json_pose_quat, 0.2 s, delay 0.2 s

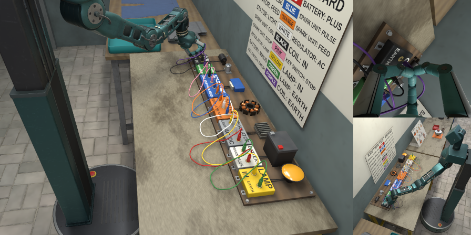R 577 437 76, 75 19 -64, 62 17 77, 1, tips 0 -5 133, 9 5 137, -9 5 137. Base. Camera 233 -894 755, 13 75 -65, 99 -14 3
{"arm": {"position": [0.577, 0.437, 0.076], "rotation": [0.262, 0.552, 0.717, 0.334], "gripper": 0.001, "thumb": [0.000, -0.005, 0.133], "index": [0.009, 0.005, 0.137], "middle": [-0.009, 0.005, 0.137]}, "base": [0.000, 0.000, 0.000]}

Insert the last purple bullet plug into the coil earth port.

{"arm": {"position": [0.575, 0.436, 0.065], "rotation": [0.260, 0.553, 0.719, 0.331], "gripper": 0.000, "thumb": [0.000, 0.002, 0.128], "index": [-0.008, -0.005, 0.122], "middle": [0.008, -0.005, 0.122]}}
